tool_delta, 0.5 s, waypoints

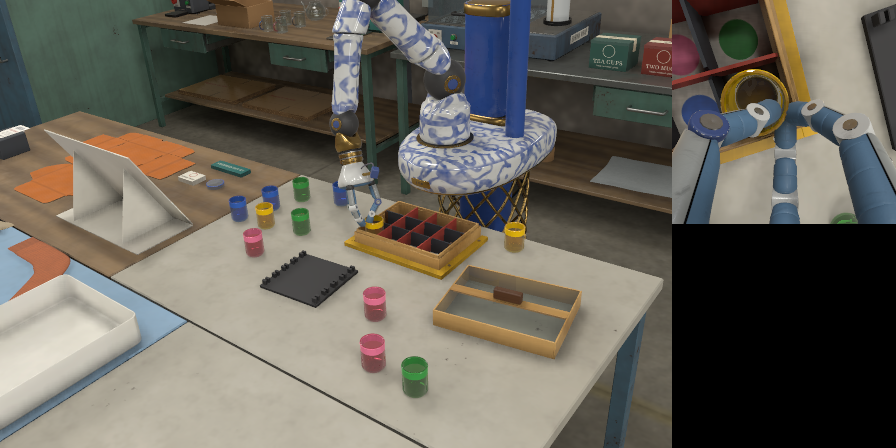R 6 819 1533, 13 90 -41, -99 9 -12, 3, tips 0 -11 147, 7 5 146, -6 5 146. Base. Camera 887, -4 47 88, 100 8 0

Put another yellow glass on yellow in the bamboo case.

R500500501500500500510t500496500i506502501m494502501 B501501500
